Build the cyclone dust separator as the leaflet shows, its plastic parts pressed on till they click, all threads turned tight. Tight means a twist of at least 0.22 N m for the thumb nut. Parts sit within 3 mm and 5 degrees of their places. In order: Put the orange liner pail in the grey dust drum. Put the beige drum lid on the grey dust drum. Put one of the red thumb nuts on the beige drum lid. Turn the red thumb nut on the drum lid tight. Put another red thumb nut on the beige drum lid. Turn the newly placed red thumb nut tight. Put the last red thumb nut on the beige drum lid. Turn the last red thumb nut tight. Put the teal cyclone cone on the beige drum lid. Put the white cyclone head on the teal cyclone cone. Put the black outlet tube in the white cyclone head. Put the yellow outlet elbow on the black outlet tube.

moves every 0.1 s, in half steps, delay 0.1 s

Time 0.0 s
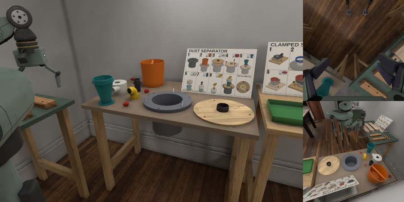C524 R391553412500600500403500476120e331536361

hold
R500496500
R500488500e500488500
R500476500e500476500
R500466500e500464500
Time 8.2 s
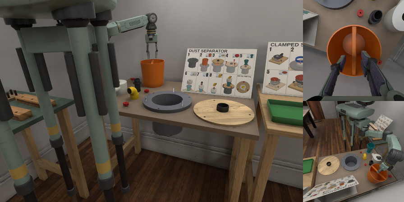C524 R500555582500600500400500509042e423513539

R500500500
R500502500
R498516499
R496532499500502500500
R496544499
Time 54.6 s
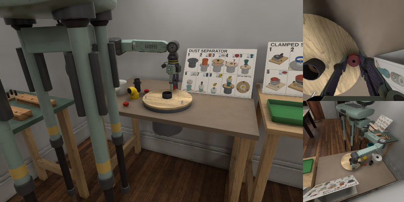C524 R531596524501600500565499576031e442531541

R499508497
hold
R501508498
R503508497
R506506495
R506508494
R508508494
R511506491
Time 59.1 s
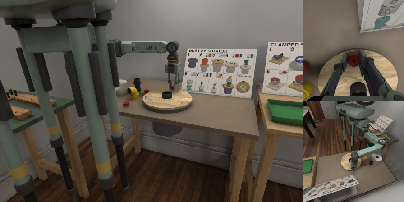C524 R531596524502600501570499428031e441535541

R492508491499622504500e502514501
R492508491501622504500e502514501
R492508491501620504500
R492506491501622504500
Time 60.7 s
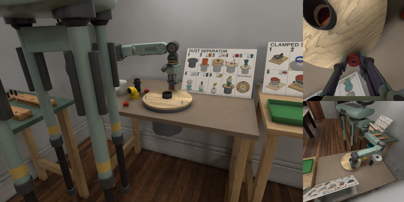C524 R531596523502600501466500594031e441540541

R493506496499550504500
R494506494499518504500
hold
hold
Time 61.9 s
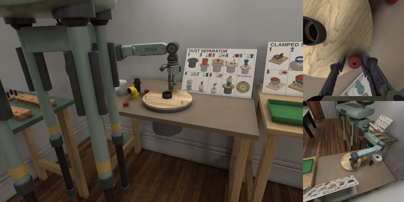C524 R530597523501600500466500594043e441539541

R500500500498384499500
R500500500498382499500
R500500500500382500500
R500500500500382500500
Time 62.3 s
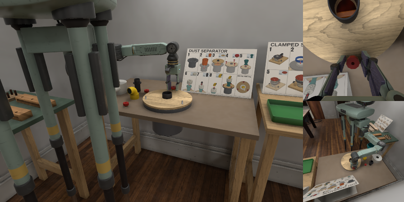C524 R530597523501600500406501534043e441539541

R500500500500380500500
R500500500498382499500
R500500500498382499500
R499500502500382500500e500500500
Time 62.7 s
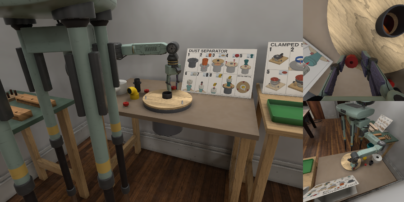C524 R530597522501600500415501448043e441538541

R499500502500380500500
R500500500500382500500
R500500500500382500500
R501500498498380499500
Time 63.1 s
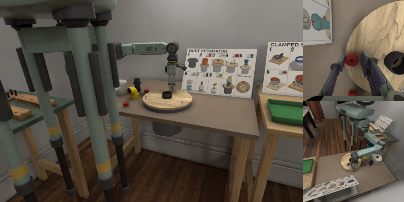C524 R530597523501600500500500400043e441537541

R500500500498382499500
R500500500500380500500
R500500500500380500500e500500500
R500500500498384499500
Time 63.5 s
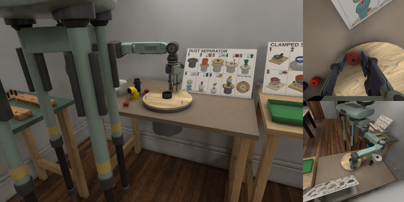C524 R530597523501600500570500429043e441535541

R500500500498380499500
R500500500500386500500
R500500500500402500500
R500500500500426500483
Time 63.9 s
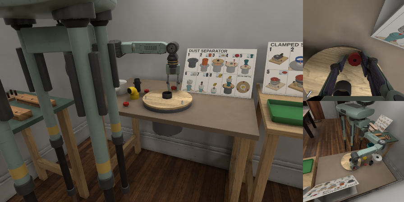C524 R530597523501600500600499508043e441534541

R500500500500456500500
hold
hold
hold
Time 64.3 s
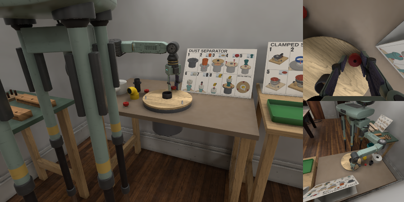C524 R531597523501600501594498534033e442533541

hold
hold
R492500498497500501493
R492500498497500501504
hold
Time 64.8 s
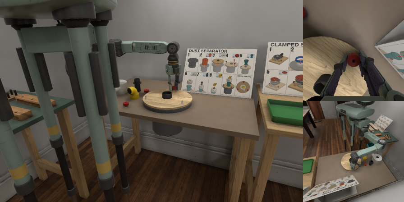C524 R531597523502600500594498535031e441533541

hold
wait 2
R492500498499532502500
R492500498501564503500
R492500498501592503500
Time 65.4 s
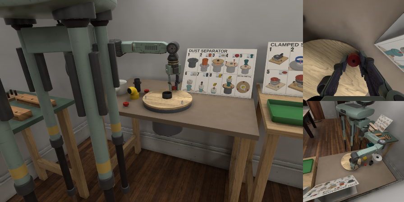C524 R531597523502600500599498513031e441534541

R492500498501610503500
R492500498501620503500
R495500496501620503500
R495500496501624503500e502512501
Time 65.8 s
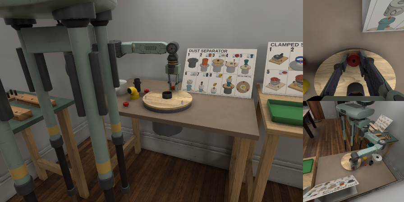C524 R531597523502600500575499434031e441535541

R495500496501622503500
R495500494501624503500
R495500494501622503500
R496500492501624503500
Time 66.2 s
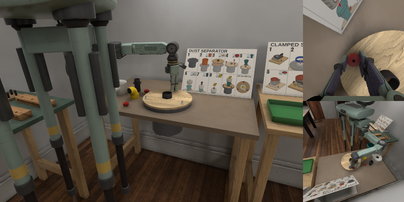C524 R531597524502600500496500400031e441537541

R496500492501622503500
R496500492501624503500
R497500491499626502500e502514501
R495500490499622502500
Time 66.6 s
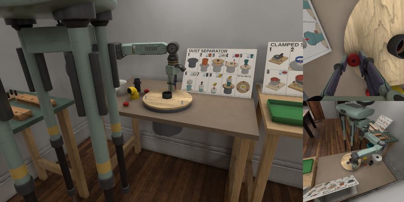C524 R531597524501600501419501441031e442538541

R495500490499624502500
R493500489499622502500
R493500489499622502500
R493500489499624502500
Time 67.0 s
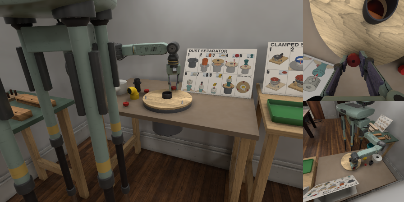C524 R531597524502600501404501527031e442539541

R492500491499622502500
R492500491499622504500e500508500
R490500491501618504500e500508500
R490500491501602504500e500506500
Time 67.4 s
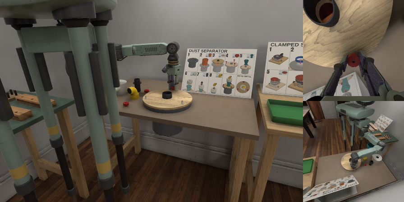C524 R531597524502600500459500591031e441540541

R490500493499582504512
R492500493499546504500
hold
hold
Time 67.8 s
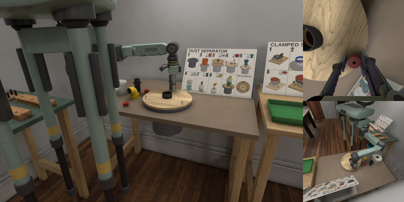C524 R530597523501600500496500600043e441541541

R500502500500496500500
R500500500500472500500
R500500500500440500500
R500500500500412500500
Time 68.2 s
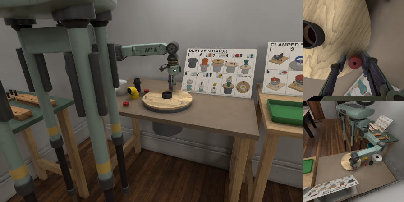C524 R530597523501600500474500597043e441540541

R500500500500392500500
R500500500498382499500
R500500500498380499500e500500500
R499500502500380500500
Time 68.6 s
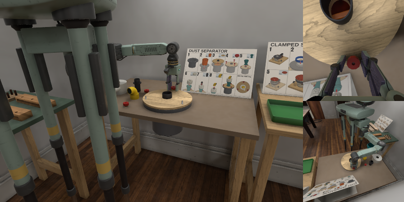C524 R530597523501600500410501543043e441539541

R500500500500382500500
R500498500498382499500
R500498500498380499500e500498500
R500500500500382500500
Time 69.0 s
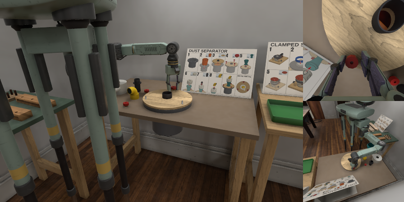C524 R530597523501600500410501457043e441538541

R500502500500382500500
R500500500500380500500
R500500500498380499500e500498500
R500500500498382499500
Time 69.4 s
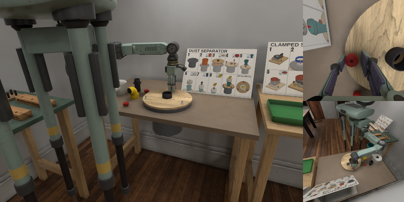C524 R530597523501600500477500403043e441537541

R500500500500380500500
R498500499500380500500
R498500499500382500500e500498500
R500500500498382499500
